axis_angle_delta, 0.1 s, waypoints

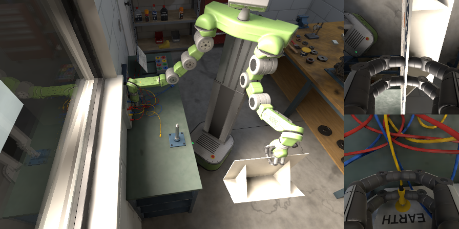R 462 -554 46, 4 -4 -100, 71 71 1, 0, tips 18 -6 130, 18 5 130, -18 10 129, -18 -10 129. L 365 492 280, 0 1 -100, 70 72 1, 0, tips 18 13 129, 18 -2 128, -18 -2 129, -18 13 129. Base. Camera 1071 376 1250, -48 -41 -78, -64 77 -1

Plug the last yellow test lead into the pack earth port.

right position: 0.7 -0.7 0.2; rotation: -0.42 -0.01 0.91 0.4; thumb: 0.0 1.9 -1.6; index: 0.0 -2.9 -2.7; middle: 0.0 -3.0 -2.4; ring: 0.0 3.0 -2.4
left position: 0.0 0.0 0.1; rotation: 0.80 -0.61 0.00 0.4; thumb: 0.0 -1.1 -0.8; index: 0.0 1.6 -1.4; middle: 0.0 1.6 -1.3; ring: 0.0 -1.8 -1.3
base: 0.0 0.0 0.0
